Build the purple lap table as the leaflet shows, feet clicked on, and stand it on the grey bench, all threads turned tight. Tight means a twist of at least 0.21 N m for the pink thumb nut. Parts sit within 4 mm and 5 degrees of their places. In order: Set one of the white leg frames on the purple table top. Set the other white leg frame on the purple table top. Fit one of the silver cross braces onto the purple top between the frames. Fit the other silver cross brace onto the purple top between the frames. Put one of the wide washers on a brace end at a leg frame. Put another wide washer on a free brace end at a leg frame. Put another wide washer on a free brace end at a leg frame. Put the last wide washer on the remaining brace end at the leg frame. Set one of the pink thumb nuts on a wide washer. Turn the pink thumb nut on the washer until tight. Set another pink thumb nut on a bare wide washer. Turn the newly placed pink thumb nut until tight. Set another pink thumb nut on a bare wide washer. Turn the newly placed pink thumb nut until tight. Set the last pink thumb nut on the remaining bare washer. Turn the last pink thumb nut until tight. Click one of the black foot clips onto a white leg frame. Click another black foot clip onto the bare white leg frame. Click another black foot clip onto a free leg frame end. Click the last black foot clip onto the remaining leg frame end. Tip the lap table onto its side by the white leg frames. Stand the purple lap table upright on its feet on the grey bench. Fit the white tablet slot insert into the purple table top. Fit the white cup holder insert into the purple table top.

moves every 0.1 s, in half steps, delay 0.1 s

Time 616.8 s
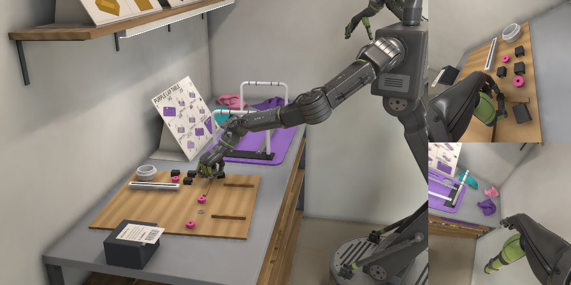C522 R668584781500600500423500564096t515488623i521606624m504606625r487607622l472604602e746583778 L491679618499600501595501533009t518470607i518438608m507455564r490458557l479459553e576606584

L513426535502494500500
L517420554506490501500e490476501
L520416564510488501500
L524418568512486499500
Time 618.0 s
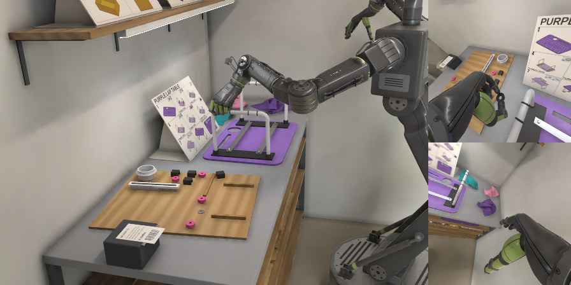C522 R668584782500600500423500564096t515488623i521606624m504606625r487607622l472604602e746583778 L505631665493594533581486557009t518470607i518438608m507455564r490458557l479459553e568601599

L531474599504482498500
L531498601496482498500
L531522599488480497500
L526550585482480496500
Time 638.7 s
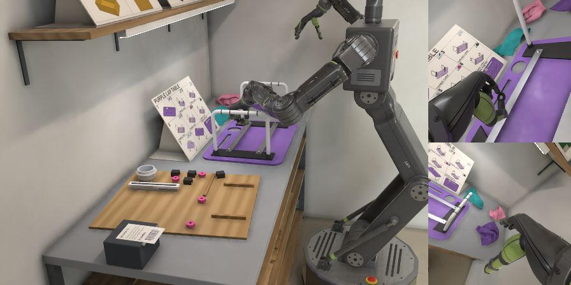C522 R613584802500600500409500542096t515488623i521606624m504606625r487607622l472604602e690582818 L523665721495600508564510424008t518470607i518438608m507456565r490459558l479459552e562621623

hold
hold
L500498496
L501500494
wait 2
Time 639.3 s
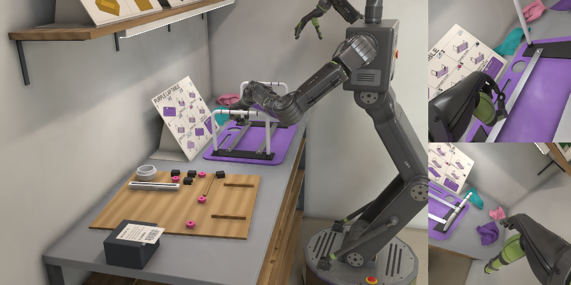C522 R613584802500600500409500542096t515488623i521606624m504606625r487607622l472604602e690582818 L523665720495600508564510424008t518470607i518438608m507456565r490459558l479459552e562621623

hold
L509496515
L517492532500502500500
L532478543500506500500
L547466553502512500500
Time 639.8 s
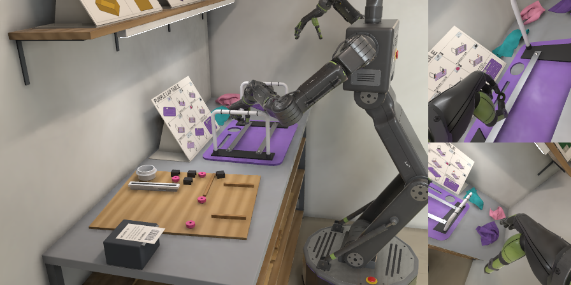C522 R613584802500600500409500542096t515488623i521606624m504606625r487607622l472604602e690582818 L526664725495600508563509423008t518470607i518438608m507456565r490459558l479459552e561622628

L546476569502522502500t498497497r500499499
L534496584502530502500e488492567
L520514592502534500500
L507528593502534500500
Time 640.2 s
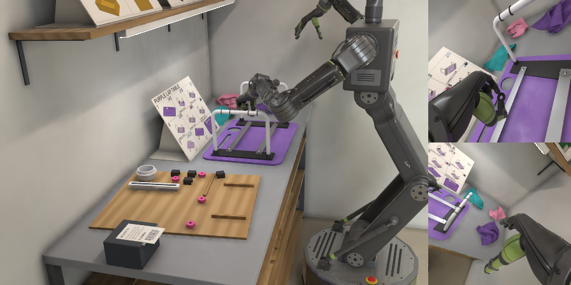C522 R613584802500600500409500542096t515488623i521606624m504606625r487607622l472604602e690583818 L535661742496599510547511413008t517470607i518438608m507456565r490458557l479459552e559620642

L504536591504532500500
L504540587504530500500
L505542575502522502500
L506542561502514502500t500498499
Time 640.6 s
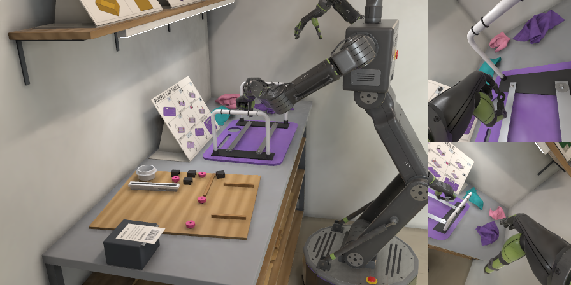C522 R613585802500600500409500542096t515488623i521606624m504606625r487607622l472604602e690583818 L536670763499599512525512404008t516470606i518437608m507456565r490458557l479459552e561619662

L506534543502508500500
L506522525
L503512512
L504506504502500502500
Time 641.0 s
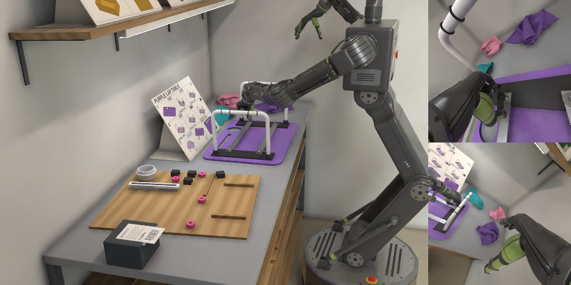C522 R613585802500600500409500542096t515488623i521606624m504606625r487607622l472604602e690583818 L537677772500599512520512403008t516470607i518438608m507456565r490458557l479459552e565619671

L502502500
L502500498
hold
hold
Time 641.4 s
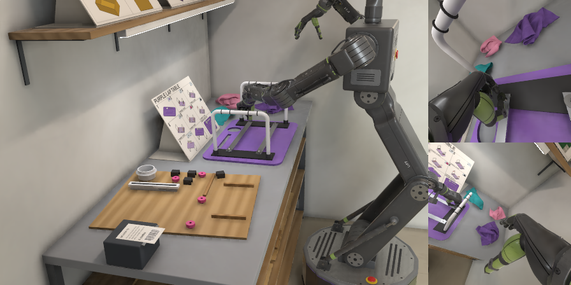C522 R613584802500600500409500542096t515488623i521606624m504606625r487607622l472604602e690583818 L537678773499599513520513403008t516470607i518438608m507456565r490458557l479459552e566620672

hold
L500500498
L500504496
L500506496
L498506498
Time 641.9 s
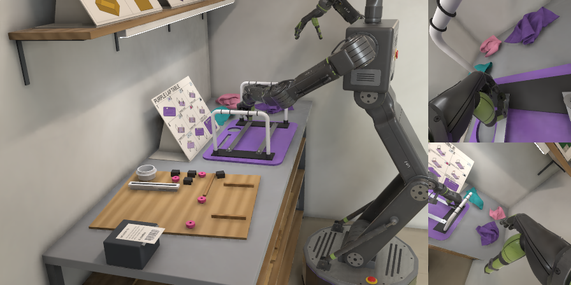C522 R613584802500600500409500542096t515488623i521606624m504606625r487607622l472604602e690583818 L537679772499599513520513403008t516470607i518438608m507456565r490458557l479459552e566620672

L500504498
L502502496
L502500496t501498498i500505498
hold
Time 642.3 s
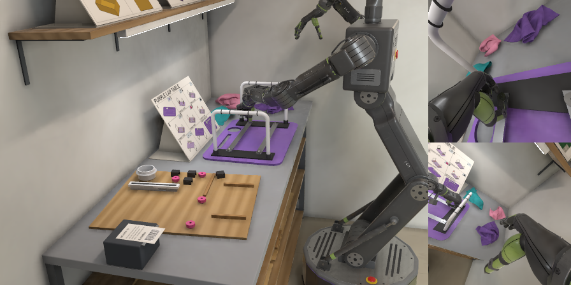C522 R613584802500600500409500542096t515488623i521606624m504606625r487607622l472604602e690583818 L537680773499599513520513403008t516470607i518438608m507456565r490458557l479459552e566620672

L502500496
L500500496
hold
L498498498
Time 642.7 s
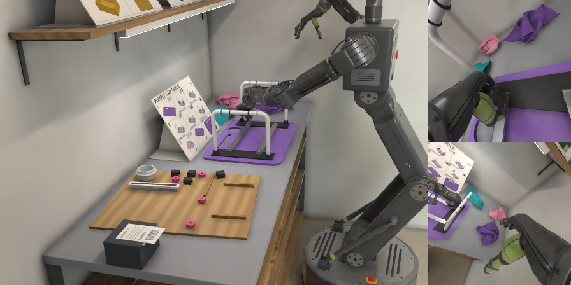C522 R613584802500600500409500542096t515488623i521606624m504606625r487607622l472604602e690583818 L537680772499599513520513403008t518470607i518437608m507456565r490458557l479459552e567620672

L500498498
hold
hold
L502496498
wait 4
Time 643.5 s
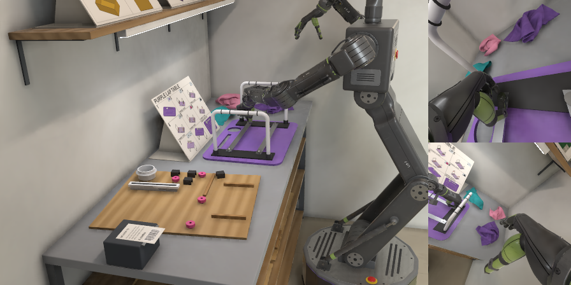C522 R613584802500600500409500542096t515488623i521606624m504606625r487607622l472604602e690583818 L537680773499599513520513403008t518470607i518437608m507456565r490458557l479459552e567620672

L500498498
L500500498
L500500498
L502500498
L502502498
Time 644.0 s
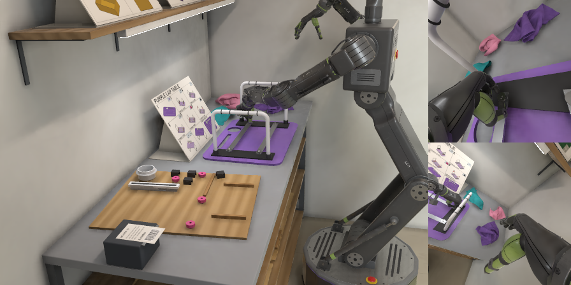C522 R613584802500600500409500542096t515488623i521606624m504606625r487607622l472604602e690583818 L537681773499599513520513403008t518470607i518437608m507456565r490458557l479459552e567620673

L502504498
hold
hold
hold
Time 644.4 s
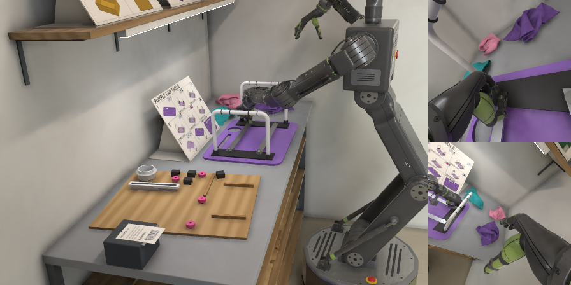C522 R613584802500600500409500542096t515488623i521606624m504606625r487607622l472604602e690583818 L537682773499599513520513403008t518470607i518438608m507456565r490458557l479459552e567621673

Lt500499499i501503499
Lt500501500i500501500
Lt500502500i500498500
Lt500505502i499495500
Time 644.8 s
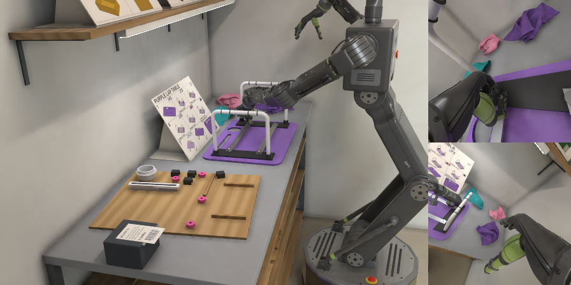C522 R613584802500600500409500542096t515488623i521606624m504606625r487607622l472604602e690583818 L537682773499599513520513403009t518470607i518438608m507456565r490458557l479459552e567621673

Lt499506501i499492500m500500502r500500502l500500502
Lt499504500m500501505l500501502
Lt500503499i500497499m500500506r500502506l500502505
Lt500501499m500500506l500501504
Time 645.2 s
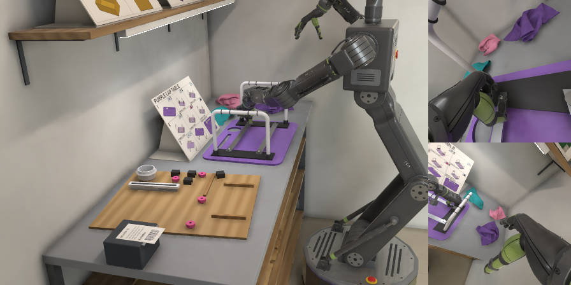C522 R613584802500600500409500542096t515488623i521606624m504606625r487607622l472604602e690583818 L537682773499599513520513403017t517476607i517430608m507457568r490458559l478460554e567621673

L500488496m499500504r500500504l500501504
L502470496m499500503r500500502
L503452490r500500502
L502440478m500500501l501500501
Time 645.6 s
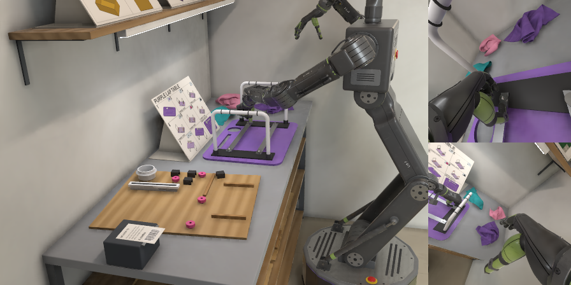C522 R613585802500600500409500542096t515488623i521606624m504606625r487607622l472604602e690583818 L537678773499599513520513403018t517476606i517430608m506457573r490459564l478461559e565620670

L496444453r500500502e467486447
L483460424498498500500
L470476411
L465486418498498500500
